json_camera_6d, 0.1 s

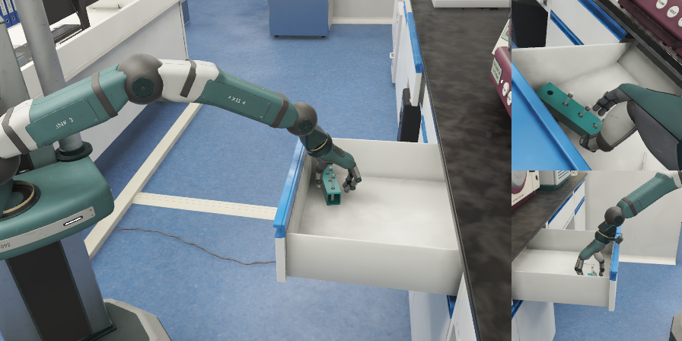R 199 37 1227, -7 77 63, 100 2 8, 52, tips 15 13 124, 21 80 125, 4 80 125. Camera 749, -5 -84 -54
{"arm": {"position": [0.199, 0.037, 1.227], "rotation": [-0.051, -0.636, 0.770, 0.996, 0.019, 0.082], "gripper": 0.052, "thumb": [0.015, 0.013, 0.124], "index": [0.021, 0.080, 0.125], "middle": [0.004, 0.080, 0.125]}}

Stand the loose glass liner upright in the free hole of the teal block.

{"arm": {"position": [0.200, 0.047, 1.233], "rotation": [-0.050, -0.635, 0.771, 0.997, 0.018, 0.079], "gripper": 0.052, "thumb": [0.015, 0.013, 0.124], "index": [0.021, 0.080, 0.125], "middle": [0.004, 0.080, 0.126]}}
